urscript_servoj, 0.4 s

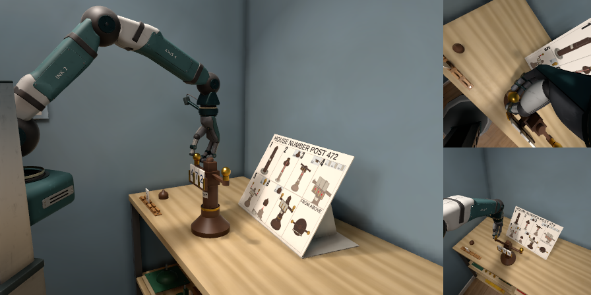R joints 45 35 86 60 -1, 433 -352 1040, -44 42 -79, 57 -55 -61, 30, tips 15 24 124, 24 69 125, 6 69 125. Torso joints 679. Base. Camera -612 -610 1278, 97 16 -19, 17 -99 0
servoj([0.7842, 0.6030, 1.4950, 1.0502, -0.0217])
rq_move(176)
set_thumb([0.015, 0.024, 0.124])
set_index([0.024, 0.069, 0.125])
set_middle([0.006, 0.069, 0.125])
set_torso([0.679])
set_base([0.000, 0.000, 0.0000])

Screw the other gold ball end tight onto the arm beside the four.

servoj([0.7179, 0.5943, 1.5084, 1.0424, -0.8815])
set_base([0.000, 0.000, 0.0004])
